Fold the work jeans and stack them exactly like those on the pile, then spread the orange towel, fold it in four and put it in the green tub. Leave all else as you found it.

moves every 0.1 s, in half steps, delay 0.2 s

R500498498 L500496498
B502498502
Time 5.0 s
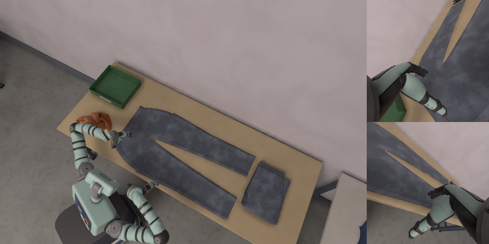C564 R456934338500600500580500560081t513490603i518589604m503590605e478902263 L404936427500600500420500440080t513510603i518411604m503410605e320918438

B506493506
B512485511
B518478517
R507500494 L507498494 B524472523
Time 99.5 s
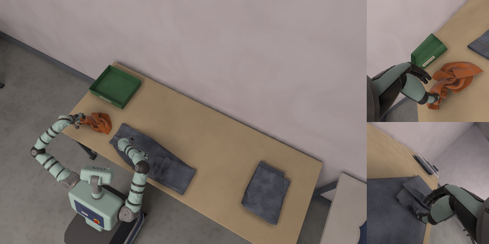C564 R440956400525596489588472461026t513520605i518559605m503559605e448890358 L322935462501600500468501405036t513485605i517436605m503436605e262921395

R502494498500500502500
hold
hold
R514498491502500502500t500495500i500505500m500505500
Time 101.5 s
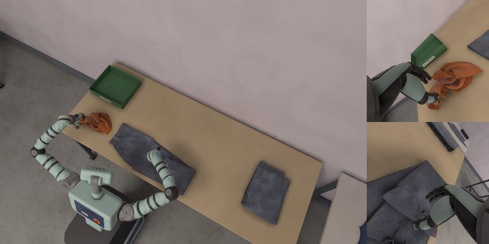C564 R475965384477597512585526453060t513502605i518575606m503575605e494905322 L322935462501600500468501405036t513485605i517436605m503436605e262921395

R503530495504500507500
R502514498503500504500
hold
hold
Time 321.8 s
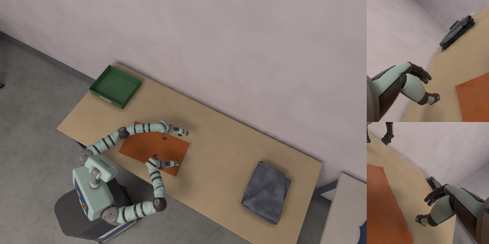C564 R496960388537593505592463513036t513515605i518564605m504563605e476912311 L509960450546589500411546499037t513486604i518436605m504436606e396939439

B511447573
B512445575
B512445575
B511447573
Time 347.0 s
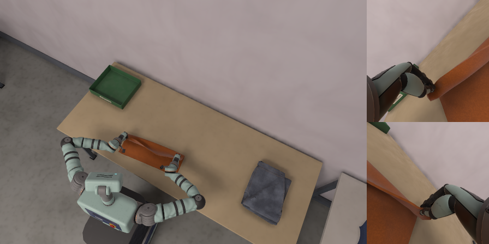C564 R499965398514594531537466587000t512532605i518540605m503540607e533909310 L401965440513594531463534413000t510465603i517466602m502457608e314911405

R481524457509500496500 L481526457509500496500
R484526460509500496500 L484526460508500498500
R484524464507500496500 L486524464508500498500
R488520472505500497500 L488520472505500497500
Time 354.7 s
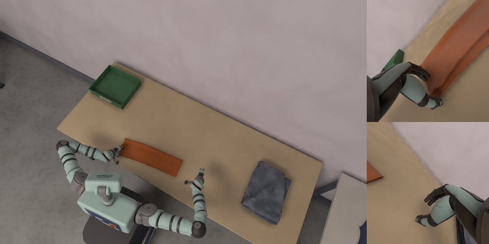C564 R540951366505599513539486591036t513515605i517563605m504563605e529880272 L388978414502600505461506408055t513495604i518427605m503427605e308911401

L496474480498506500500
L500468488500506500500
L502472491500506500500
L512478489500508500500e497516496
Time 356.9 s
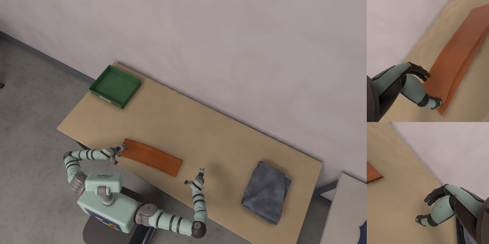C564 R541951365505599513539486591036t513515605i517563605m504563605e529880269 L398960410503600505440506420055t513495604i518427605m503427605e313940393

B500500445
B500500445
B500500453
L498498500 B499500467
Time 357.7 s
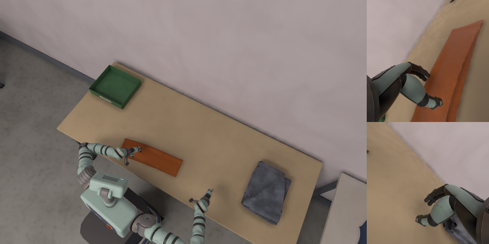C564 R552951331508599512559486580036t513515605i517563605m504563605e519880242 L423959407504600504424506436055t513495604i518427605m503427605e335940409

hold
hold
hold
L508494498500504500500t500495500i500504500m500504500
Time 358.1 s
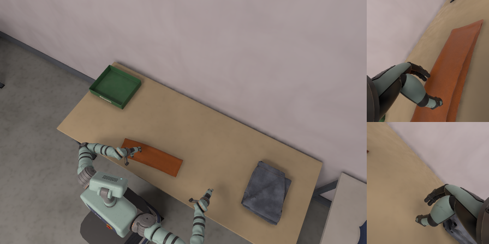C564 R552951331508599512559486580036t513515605i517563605m504563605e519880242 L423960407504600504424506436055t513495604i518427605m503427605e335940409

L520492496500510500500t500491500i499505500m500503500
L533490493500516500500t500497500i500501500m500502500
L545488493500520500500t500495500i500503500m500502500
L557486490500524498500t500501500i500501500
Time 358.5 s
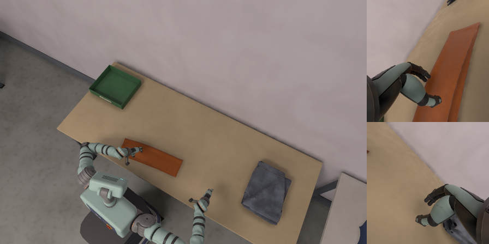C564 R552951331508599512559486580036t513515605i517563605m504563605e520880242 L428959407504600504419505441046t513489604i518431605m503430605e339940410

L563488487500526498500
L565490487500528500500
L567490486500528500500
L566492484500528498500
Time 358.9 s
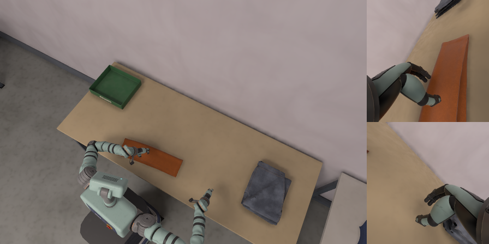C564 R552951331508599512559486580036t513515605i517563605m504563605e519880242 L442957404504600503409505458046t513490604i518432605m503431605e352940413

L564494485500528498500
L564494485500528498500
L566496482500528498500e563506491
L566498482500528498500
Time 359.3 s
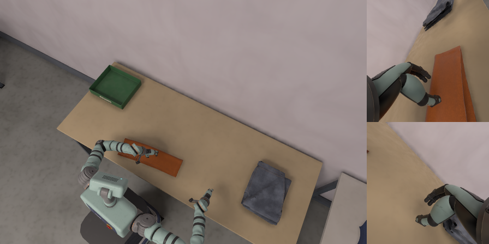C564 R552951331508599512559486580036t513515605i517563605m504563605e519880242 L457956401504600501402504479046t513490604i518432605m503431605e366940414

L565498480500528500500
L565502480500528500500
L567506480500528500500
L567508480500528500500
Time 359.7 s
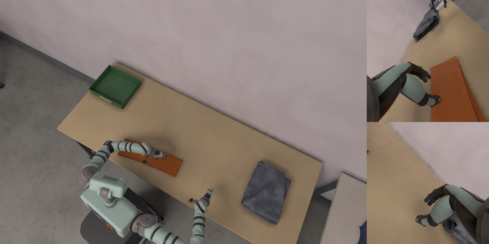C564 R552951331508599512559486580036t513515605i517563605m504563605e519880242 L472956397503600500400503500046t513490604i518432605m503431605e380939412

L567512476500528502500
L567516476502528502500
L565518476502528500500
L559518478500524500500
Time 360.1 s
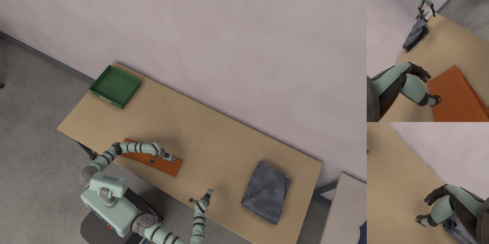C564 R552951331508599512559486580036t513515605i517563605m504563605e519880242 L488960393501600500402501522046t513490604i518432605m503431605e395936407

L549516482500520500500
L538510486500516500500
L524506489502510500500
L509502494502506498500
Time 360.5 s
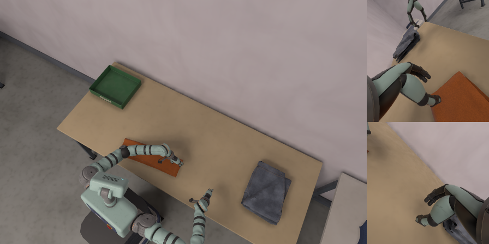C564 R552951331508599512559486580036t513515605i517563605m504563605e519880242 L500964388499600499407500538046t513490604i518432605m503431605e408933400

L502498498
hold
hold
hold
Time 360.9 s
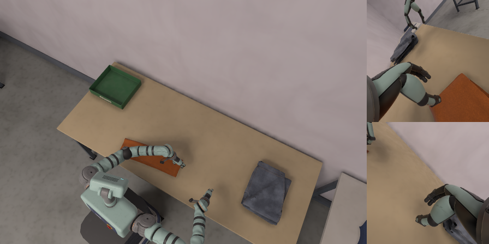C564 R552951331508599512559486580036t513515605i517563605m504563605e519880242 L502964388500600500409500540046t513490604i518432605m503431605e409933399

hold
L496496501
L494496501
hold
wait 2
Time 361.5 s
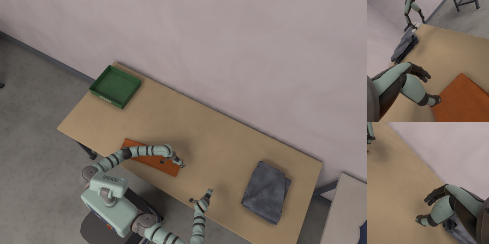C564 R552951331508599512559486580036t513515605i517563605m504563605e519880242 L501964388500600500409500540046t513490604i518432605m503431605e409933399

L498504498500500502500
L498512498
L498520498500500502500
L498526498500500502500
L498534498503500504500
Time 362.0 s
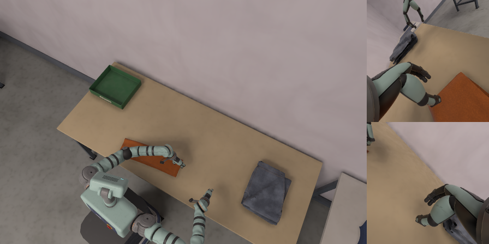C564 R552951331508599512559486580036t513515605i517563605m504563605e519880242 L501967388499600500409499540046t513490604i518432605m503431605e409934398

L498540498503500505500
L498538498
L498530498502500502500
L498522498502500502500
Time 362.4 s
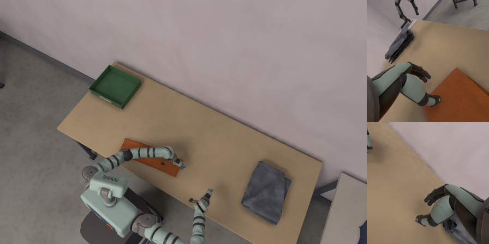C564 R552951331508599512559486580036t513515605i517563605m504563605e519880242 L502975388496600501409495540046t513490604i518432605m503431605e410936395

L498514498500500502500
L498504498
hold
hold
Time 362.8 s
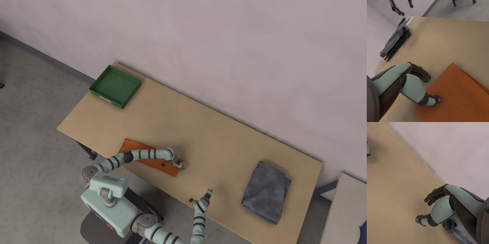C564 R552951331508599512559486580036t513515605i517563605m504563605e519880242 L502980387494600502409494540046t513490604i518432605m503431605e411937394

L498498498
L496500499
L496502501
L496502501
L498502498
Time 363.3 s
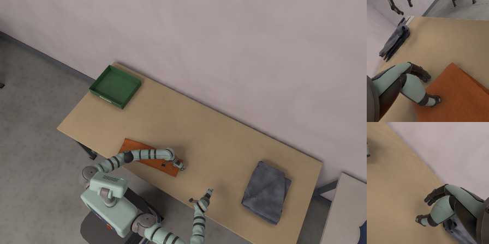C564 R552951331508599512559486580036t513515605i517563605m504563605e519880242 L502981388494600502409494540046t513490604i518432605m503431605e411937394

Lt500500501
hold
L496502501t500499501i500499500
Lt500499500
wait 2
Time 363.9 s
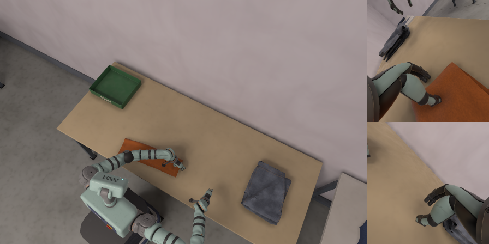C564 R552951331508599512559486580036t513515605i517563605m504563605e519880242 L502981387494600502409493540046t513490605i518431605m503432605e411937394

hold
Lt500495500i500505500m500505500
L494502501
L492502502i500505500m500505500
L492502502t500496500i500505500m500505500
L492502502t500495500i500505500m500505500
L490502502i500506500m500505500
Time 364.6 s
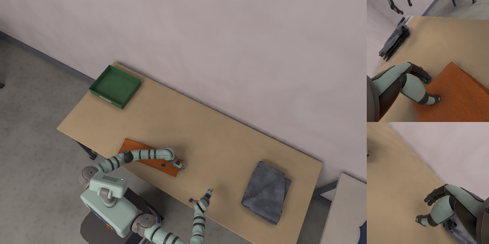C564 R552951331508599512559486580036t513515605i517563605m504563605e519880242 L501981388494600502409493540038t513487605i518436605m503437605e411937394

L490502502t500495500i500506500m500505500
L492502502t500495500i500506500m500505500
L492502502t500495500i500506500m500505500
L493502504t500495500i500506500m500505500
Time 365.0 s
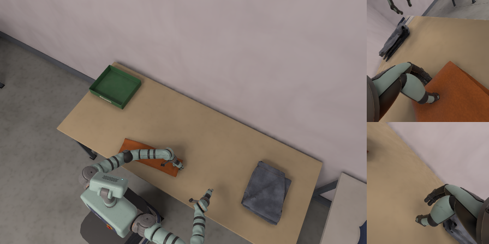C564 R552951331508599512559486580036t513515605i517563605m504563605e519880242 L500981388494600503409493540027t512483605i518444606m503443605e409938395

L493504504t500495500i500506500m500505500
L492504502t500495500i500506500m500505500
L492502502t500495500i500506500m500506500
L492502502t500495500i500507500m500506500
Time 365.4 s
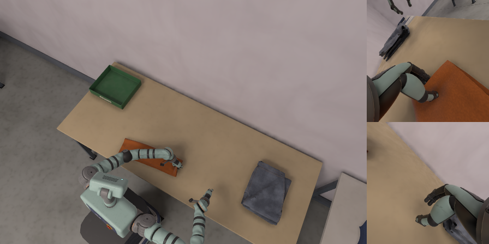C564 R552951331508599512559486580036t513515605i517563605m504563605e519880242 L499981389494600502409493540016t512479605i518451606m503449605e408938395

L493504504t500494500i500507499m500506500
L493504504t501494500i500507498m500506500
L492504502t500498499m500507499
Lt501492498i499506498m500504498
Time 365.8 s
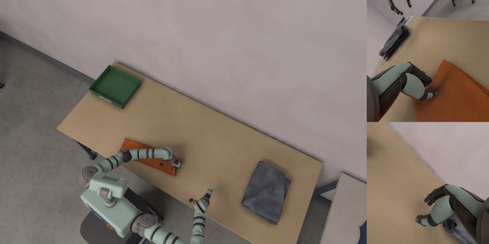C564 R552951331508599512559486580036t513515605i517563605m504563605e519880242 L498981389494600502409494540006t512475605i518456606m503455606e408939396

Lt502480493i498513494m501507495
Lt504469487i497520490m501510494
Lt504467484i497522488m501511493
hold
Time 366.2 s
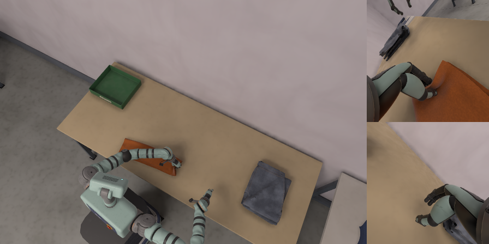C564 R552951331508599512559486580036t513515605i517563605m504563605e519880242 L498981389494600502409494540003t512474605i518458605m503458606e407939396

Lt504468485
hold
hold
L494494501
L490486502499500496500
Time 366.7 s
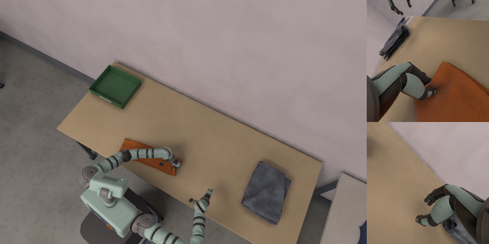C564 R552951331508599512559486580036t513515605i517563605m504563605e519880242 L498981389494600502409494540001t512472604i518458605m506458606e407939396

L489472504499500494500
L485460505497500495500
L480452504496500493500
L477450507496498491500
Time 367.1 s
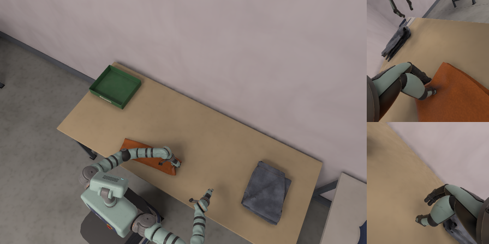C564 R552951331508599512559486580036t513515605i517563605m504563605e519880242 L496977390497600502409496540001t512472604i518458605m506458606e404939399

L473448510496498491500
L469448510496500493500
L466452511496500493500
L464454514496500493500
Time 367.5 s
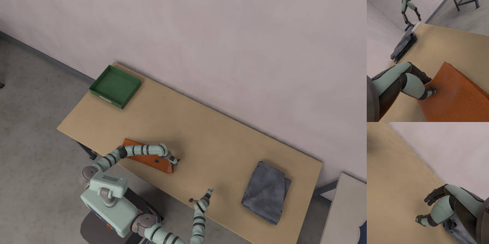C564 R552951331508599512559486580036t513515605i517563605m504563605e519880242 L491966392503600499408503539001t512472604i518458605m506458606e397938405

L462456512494498493500
L460460512494498493500
L458462515496500493500
L457466517496500493500
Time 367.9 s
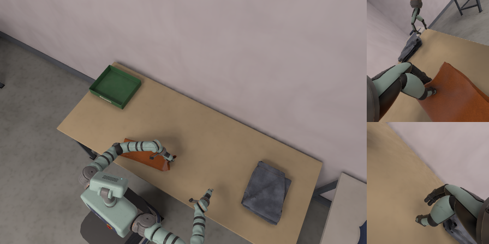C564 R552951331508599512559486580036t513515605i517563605m504563605e519880242 L484957394509599497408510538001t512472604i518458605m506457606e389937410

L455468518496500493500
L453468518496500493500
L451470518494498493500
L449474519495498495500
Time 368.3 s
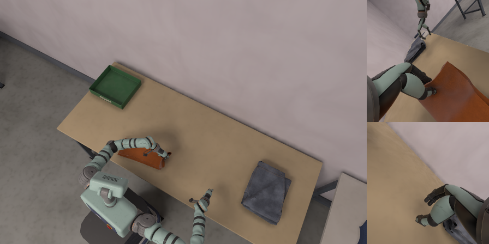C564 R552951331508599512559486580036t513515605i517563605m504563605e519880242 L475950398516599495409516538001t512471604i518458605m506457606e378937413

L447478519497500495500e452506504
L447484519496500493500
L447492519496500493500
L447496521496500493500
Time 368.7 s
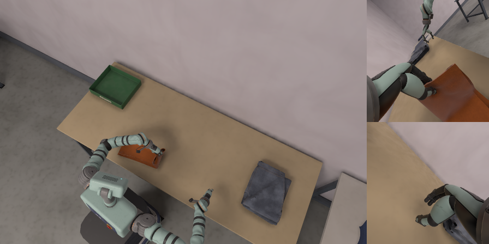C564 R552951331508599512559486580036t513515605i517563605m504563605e519880242 L464945402521598492409522536001t512471604i518458606m506457606e367938415

L447498521496500493500
L447498519497500495500
L451498518497500495500
L458498515497500495500
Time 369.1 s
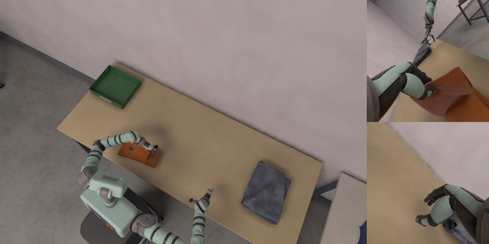C564 R552951331508599512559486580036t513515605i517563605m504563605e519880242 L452944407527596490411528535001t512471604i518458606m506457606e354940413

L468498511497500496500
L477498509
L489498504500500498500
hold
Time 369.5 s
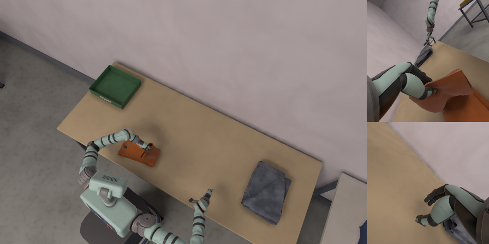C564 R552951331508599512559486580036t513515605i517563605m504563605e519880242 L444944410530595488412532535001t512471604i518458606m506457606e347940412

hold
hold
hold
hold
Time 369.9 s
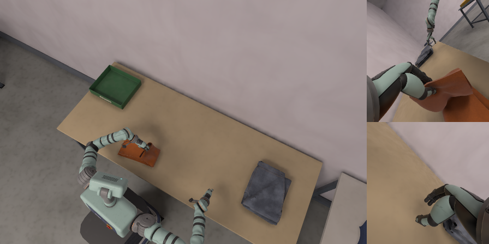C564 R552951331508599512559486580036t513515605i517563605m504563605e519880242 L444944410531594488412533535001t512471604i518458606m506457606e346941412

hold
hold
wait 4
L490500502e497508496
L481502506500500498500e490510492
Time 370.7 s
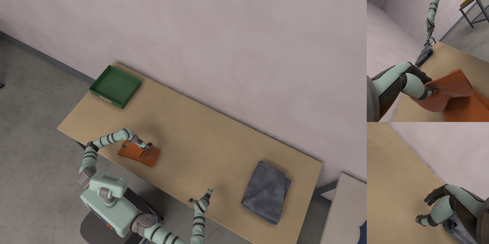C564 R552951331508599512559486580036t513515605i517563605m504563605e519880242 L444944410530595488412533535001t512471604i518458606m506457606e346941412

L471504508499500496500
L466506511499500496500
L458510515497500496500
L455514518497500495500
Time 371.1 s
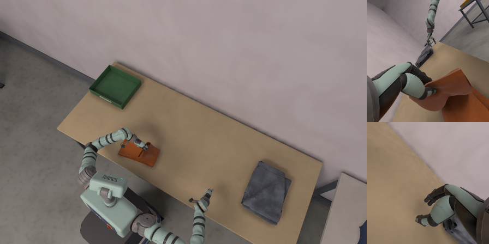C564 R552951331508599512559486580036t513515605i517563605m504563605e519880242 L439945412532594488413534534001t512471604i518458606m506457606e341943409

L453516518499500494500
L453516518499498496500
L454516516497498496500m499513493
L456518515497500495500
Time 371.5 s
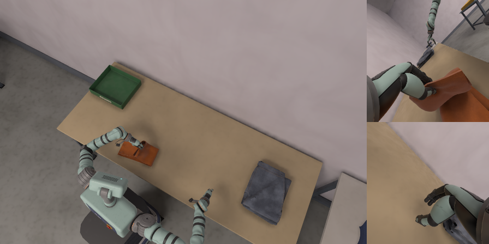C564 R552951331508599512559486580036t513515605i517563605m504563605e519880242 L430949416536592487414538534001t512471604i518458606m506457606e332945404

L456520515497500495500
L458522515497500496500t505469485e478516474
L458522515499500496500
L458524515499498496500i496523488m503512493
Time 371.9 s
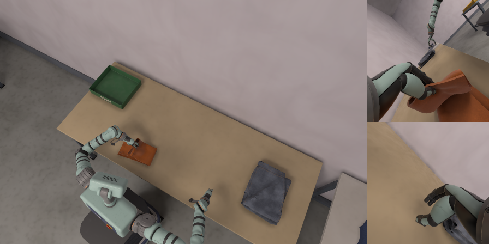C564 R552951331508599512559486580036t513515605i517563605m504563605e519880242 L420953419540591485415542532001t512471604i518458606m502458606e326947398

L460524514499498496500
L460526514499500496500t505468485
L462530514497500496500m502513493
L462530514497498496500
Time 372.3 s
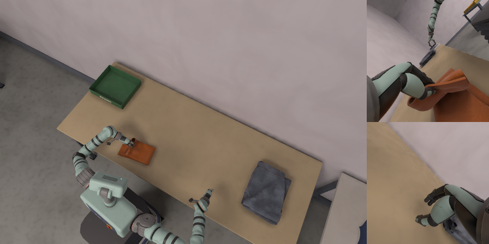C564 R552951331508599512559486580036t513515605i517563605m504563605e519880242 L411959423543589484417546531001t512471604i519458605m502458606e321950393

L466526511499498496500
L471524510499500496500
L479518506i496523487
L485512505500500498500
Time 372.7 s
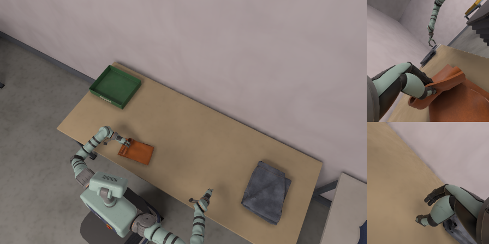C564 R552951332508599512559486580036t513515605i517563605m504563605e520880242 L404966426546587483418549530000t512471605i519458605m504458607e319952388

L492504502
hold
hold
hold
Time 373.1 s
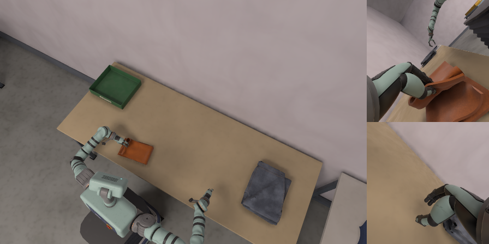C564 R552951332508599512559486580036t513515605i517563605m504563605e520880242 L401969427547586483419550530000t512471604i518458606m504458607e319952387

hold
L500498498
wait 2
L496498501
L492500502
L488504502
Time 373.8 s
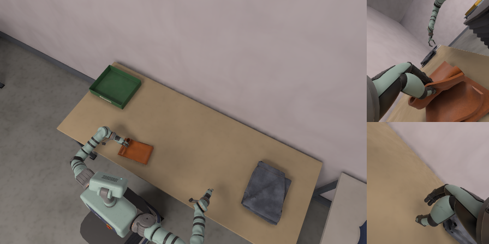C564 R552951332508599512559486580036t513515605i517563605m504563605e520880242 L401969427547587483419550530000t512471604i518458606m504458607e319952387

L485506505500498498500
L483508506
L480512504
L481514506500500498500
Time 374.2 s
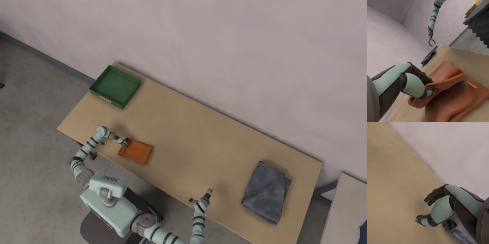C564 R552951332508599512559486580036t513515605i517563605m504563605e520880242 L398971428548586483419551529000t512471604i518458606m504458607e318952386

L483514506
L485512505500500498500
L487512505
L490508502500500498500
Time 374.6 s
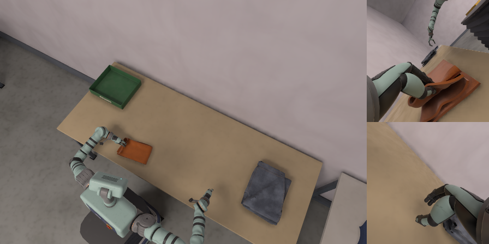C564 R552951332508599512559486580036t513515605i517563605m504563605e520880242 L395974429549585483420552529000t512471604i518458606m504458607e317953385

L494504501
L496502501
hold
hold
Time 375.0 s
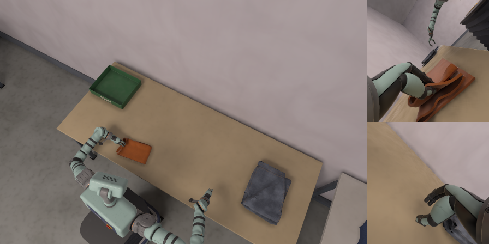C564 R552951331508599512559486580036t513515605i517563605m504563605e520880242 L393976430550585482420553528000t512471604i518458606m504458607e318953385

hold
L498496498500500502500t504470485i496522488m500512492
L496494499501500506500t502483493i498509495m500501496
L494494499504500507500t501506499i500488500m499488499
L494494499503500505500t500519500i500478500m499474500
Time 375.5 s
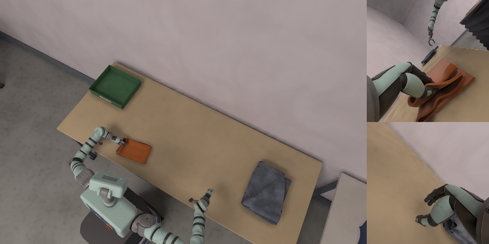C564 R552951332508599512559486580036t513515605i517563605m504563605e520880242 L393976430548586483419551529001t512470604i518457606m505456606e317953385

L494494501501500506500t501521500i500480499m499478499
L496494501501500506500i500483499m500486499
L496494499503500505500t500505500i500493499m500496499
L496494499503502505500i500498500
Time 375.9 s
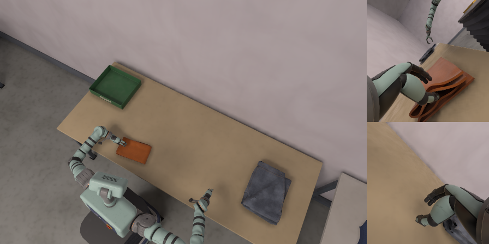C564 R552951332508599512559486580036t513515605i517563605m504563605e520880242 L392975431544589484417547530042t513489604i518435605m503432605e316951386

Lm500501500
L498498498500500502500
hold
hold
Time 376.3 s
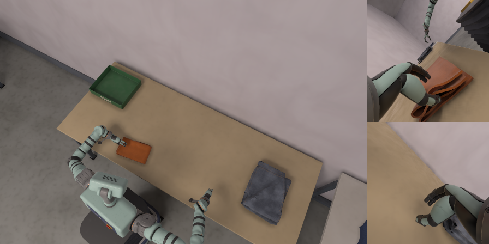C564 R552951332508599512559486580036t513515605i517563605m504563605e520880242 L391975431541590485415544531044t513489604i518432605m503432605e315950387

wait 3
R493498506t500495500i500505500m500505500 L486494503500500502500t500505500i500494500m500494500
R486500511498498500500t500490500i500511500m500511500 L471492508501500504500
R477500519498496500500t500489500i500511500m500511500 L462490514504498507500t500505500
R469500527498496500500 L462484516504496509500
